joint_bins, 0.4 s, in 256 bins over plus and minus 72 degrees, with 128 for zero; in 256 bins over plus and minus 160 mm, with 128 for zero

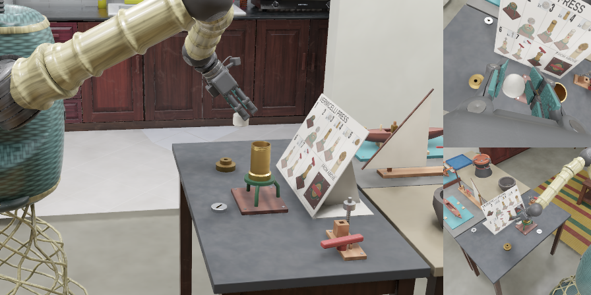R joints 124 27 57 122 66 64 103, 723 -16 247, 64 -1 -77, -2 -100 0, 45. Torso joints 597. Camera 79 -1743 791, 30 89 -34, 95 -31 2

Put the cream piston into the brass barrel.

132 142 122 134 125 130 128 80 128
